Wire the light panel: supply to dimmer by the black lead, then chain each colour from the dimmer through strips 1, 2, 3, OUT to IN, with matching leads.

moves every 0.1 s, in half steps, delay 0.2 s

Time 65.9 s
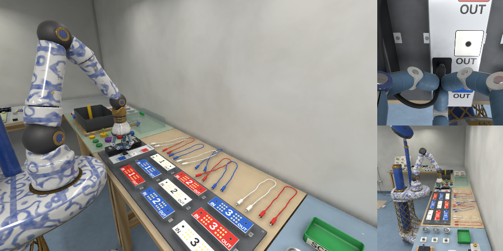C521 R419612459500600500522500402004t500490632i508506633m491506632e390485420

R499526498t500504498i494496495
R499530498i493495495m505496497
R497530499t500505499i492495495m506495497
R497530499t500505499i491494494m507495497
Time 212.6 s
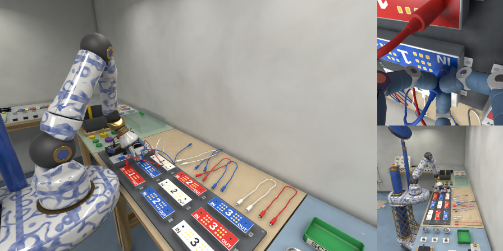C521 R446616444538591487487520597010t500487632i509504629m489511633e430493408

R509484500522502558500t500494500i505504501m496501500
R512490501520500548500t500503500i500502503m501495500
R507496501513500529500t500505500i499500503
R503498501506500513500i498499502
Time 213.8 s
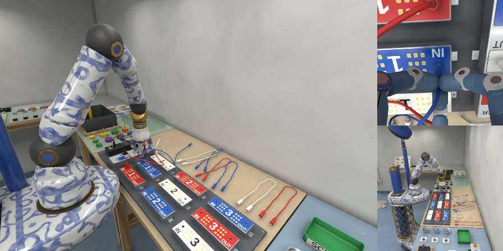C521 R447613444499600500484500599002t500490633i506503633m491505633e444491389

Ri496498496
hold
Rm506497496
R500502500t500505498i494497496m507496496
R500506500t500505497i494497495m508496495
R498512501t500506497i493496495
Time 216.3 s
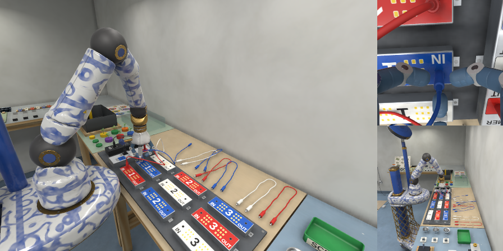C521 R447617444499600499484500599028t500477633i518511633m481511633e445493391

R489464505i498499500
R481454506
R475450509m501500500
R472442511
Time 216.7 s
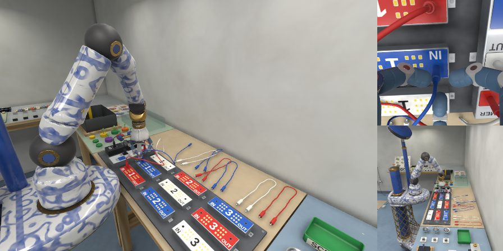C521 R445610444500600500484500599022t500481633i516509633m483509633e441489388

R474440510
R481448506
R491462504
R498480501
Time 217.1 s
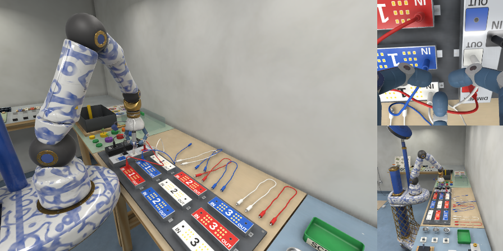C521 R439598446500600500484500599022t500481633i516509633m484510633e432485384

hold
R500500500
hold
R503500503500502500500
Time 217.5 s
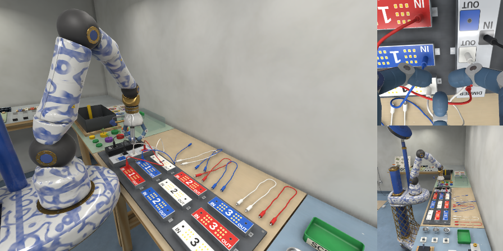C521 R439596447500600500484500599022t500481633i516509633m484510633e431484383

R518498516504512498500
R539496533507528497500e521510508
R561496552511544495500
R578496566515558495500
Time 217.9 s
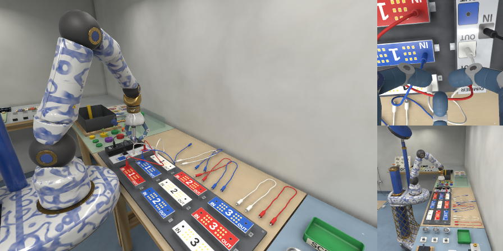C521 R443596450501600502493498600022t500481633i516509633m484510633e433485384

R587494577520566495500
R594494583522570495500
R597494584523572498500
R597496584524570500500
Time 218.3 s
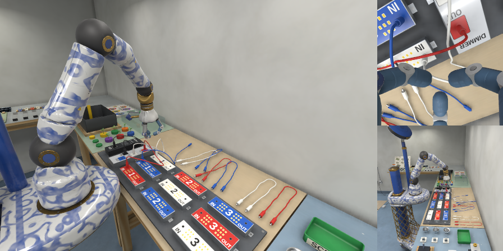C521 R463594467508599514543484589022t500481633i516509633m484510633e440489390

R596504582528570503500e534536542
R596516582528572505500e536542545
R594534576529572507500e534548551
R590552573530570508500
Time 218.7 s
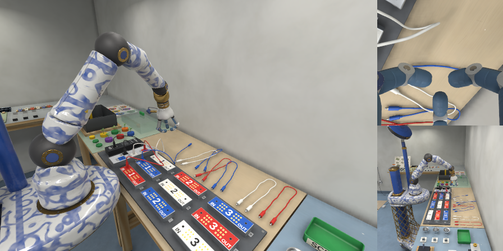C521 R481595482514596525577474558022t500481633i516509633m484510633e447497400

R588560570533566509500
R585566567534564511500
R565572552526548510500
R542580534518532505500
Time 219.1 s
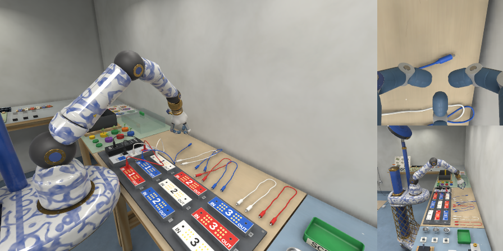C521 R501609499521590537597475505022t500481633i516509633m484510633e454510411

R522572514510516502500
R507552506
R500526500
hold
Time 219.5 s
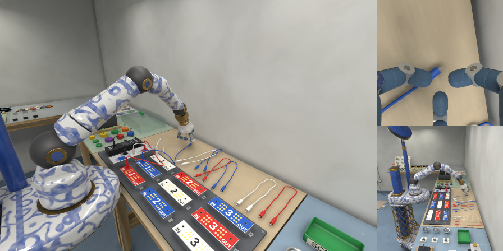C521 R505622502523589540597477494022t500481633i516509633m484510633e458520418

R498500501
R500500500
R500502500
R499504498
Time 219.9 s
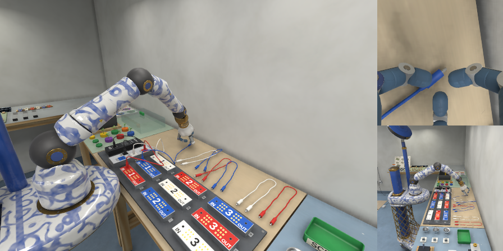C521 R505622502524588540597477495022t500481633i516509633m484510633e457521418

R498508496
R500512496
R501512497502500499500
R500512500
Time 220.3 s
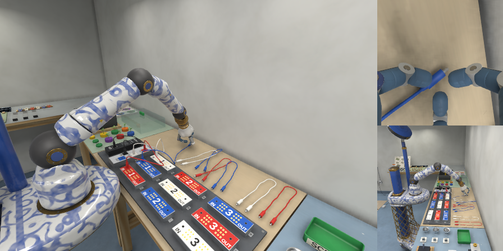C521 R505624501523588540597477495022t500481633i516509633m484510633e458521418

R500512500
R500510500
R500510500
R500510500
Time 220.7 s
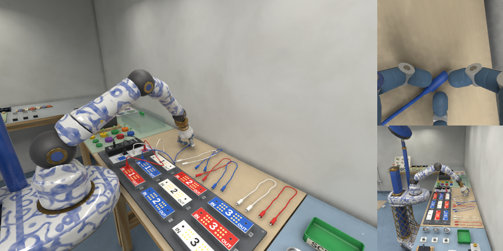C521 R505627501524588541597476494022t500481633i516509633m484510633e458523419

R500510500
R502510499
R499510498
R500500500
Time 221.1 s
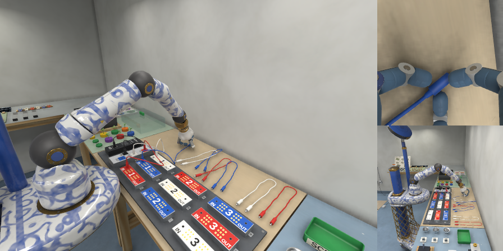C521 R505628501524588541597476494021t500481633i516509633m484510632e458524420

R500498500
Rm498499501
hold
hold
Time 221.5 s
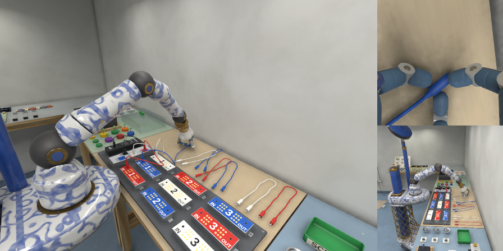C521 R505628501524588541597476494021t500481633i516509633m484509633e458524419

hold
R499508498
R499514498
hold
R500512500
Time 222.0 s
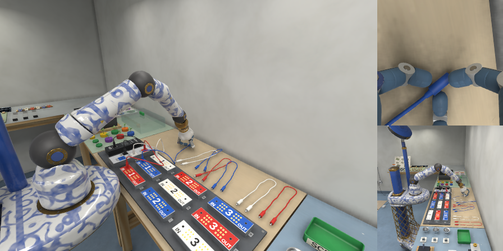C521 R505628501524588541597476494021t500482632i516509633m485509632e458524420

hold
Rm497500502
Rt500501501i498498500m500498501
R500514500t500504501i496497500m502497501
R500516500m503497501
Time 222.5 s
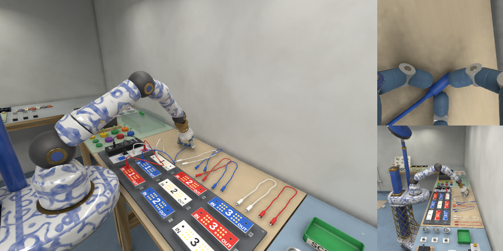C521 R505629501524588541597476494020t500482632i516510633m485510632e458524420

R500518500t500504501i495497500
R498518501498500501500t500504500m498500501
Rt500501500
R498520501i498499499m501498499
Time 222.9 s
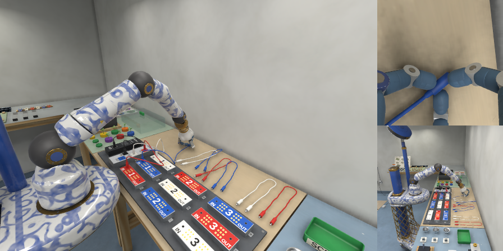C521 R505629501525588541597475494015t500487633i516509633m488508632e458524420

Rt500502498i495497497m505496498
Rt500505496i491495495m508494495
Ri490494495m508494495
Ri493496497
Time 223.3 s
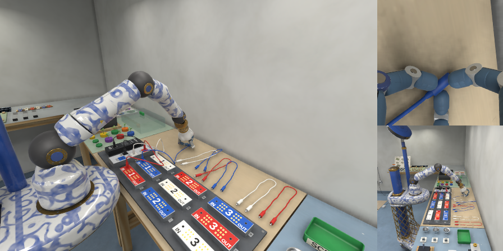C521 R505629501525588541597475494012t500488631i514508630m489509631e458524420

R500518500t500505497i497498500m507493495
Ri500500503
hold
Ri499500502
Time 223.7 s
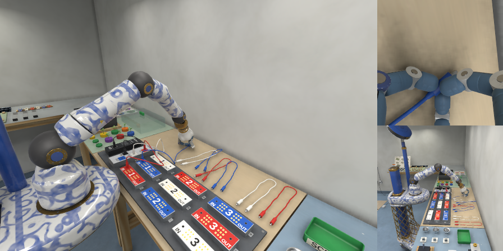C521 R505629501525588540597476494007t500489631i507504626m489509631e458524420

hold
hold
R500508500
R500496500t500504498i501500503m506493496
R501484502
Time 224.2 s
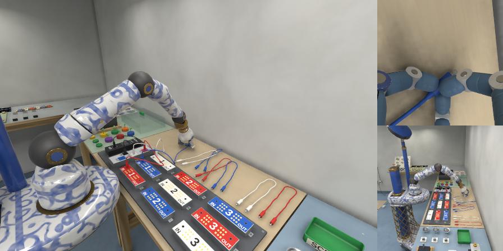C521 R505629501525588540597476494006t500489631i506504625m490509631e458524420

R501474502i502501503m505494496
R500468500t500502498i503502503m503496497
R500470500
R500482500
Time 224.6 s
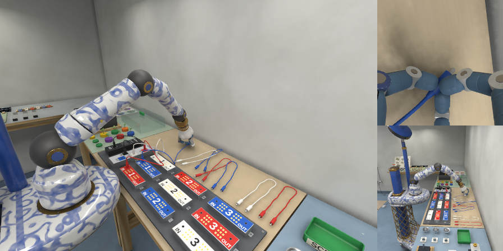C521 R505624501524588541597476494008t500488632i508505628m489509632e457521419

Rm502496497
Ri500499500m502497498
hold
hold
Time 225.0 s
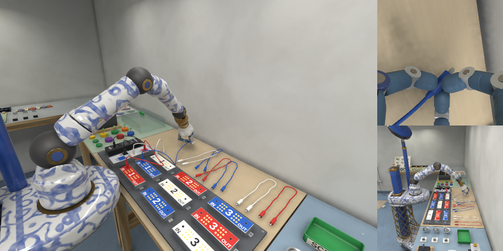C521 R505622501524588541597476494009t500488632i509505629m489509632e457520418

hold
R486478498493494494500
R470454496483486488500
R449428494474478481500t500502499i498500499
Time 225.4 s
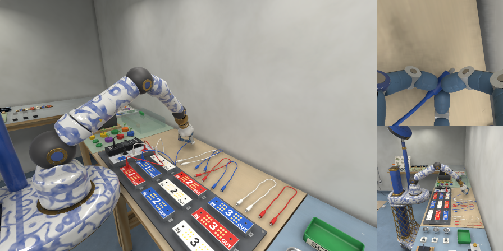C521 R504621501525588540597475496009t500488632i510505629m489509632e456519418

R435414492468472477500
R419412482461466476500i498499498m503497498
R405422468456464476500t500503498i498499498m504497497
R394440454454462477500
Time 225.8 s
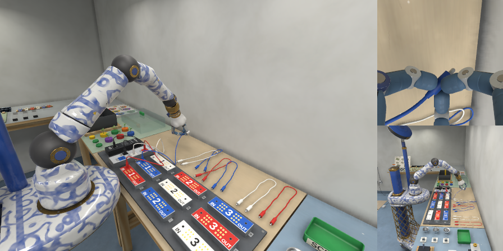C521 R492605499532591526590462521008t500488632i508505628m489509632e441507419

R389458445453464479500t500504498m505496497e430456486
R387466439452464482500i499499500e438464484
R386470437451466485500t500504498e441472487
R385474434450466485500
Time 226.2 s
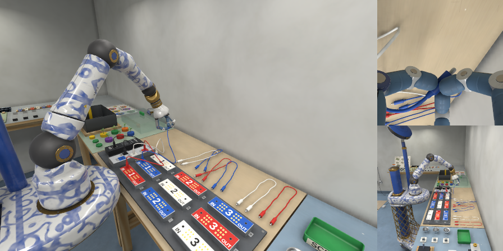C521 R470594488542590507574461555006t500488632i507504626m490509632e426497416

R388480427449466488500
R395492418448466491500
R404504409447468493500
R408510403445470494500
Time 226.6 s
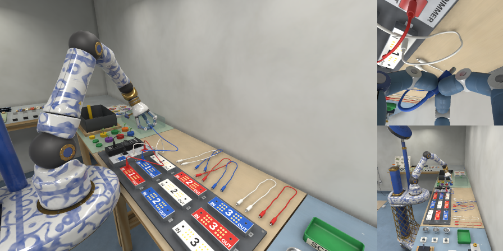C521 R445590470552584486551482584006t500488632i507503626m490509632e415492412

R409514405446470496500
R408522408447472500500
R411534415450476501500
R435560448465484500500
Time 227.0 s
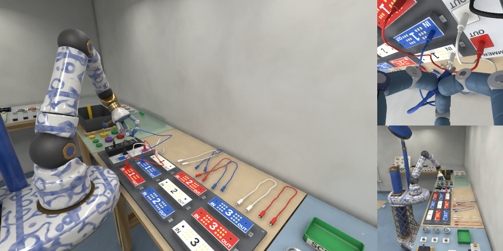C521 R426594451559574469532514594006t500488632i507503626m490509632e408492413

R461584482481494502500
R482580499
R494558501
R499530498500500500500t500505498m504494497
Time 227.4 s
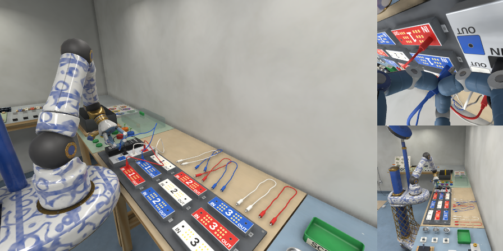C521 R419607447561570462528526593006t500488632i507503626m490509632e404500424

Rt500504498i500501502m503494498
Rt500503498i501501502m502495498
Rt500502498i502502502m501495498
R499500498t500503498i501501501
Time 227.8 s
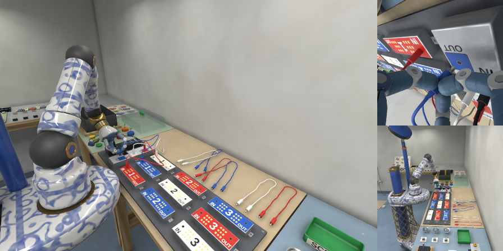C521 R419611447561570462528526593006t500489633i506504627m490509633e404503427

Rm502495497
hold
R503504501502508499500
R505510502502520499500
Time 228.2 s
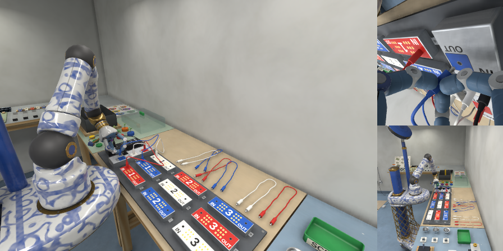C521 R419611447561570463528526593007t500488633i507504628m490509633e404502427

R507514501502520499500e517516514
R507512501
R506508499
R506506499
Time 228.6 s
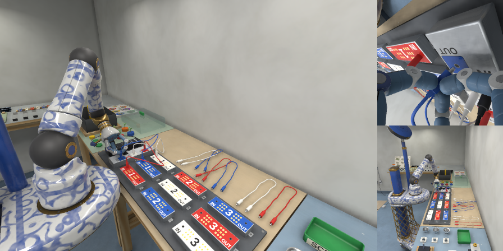C521 R420614447557570457537524589007t500488633i507504628m490509633e406505429

R506506499501500502500
R506506499
R504506500503500503500
R501506502507500506500
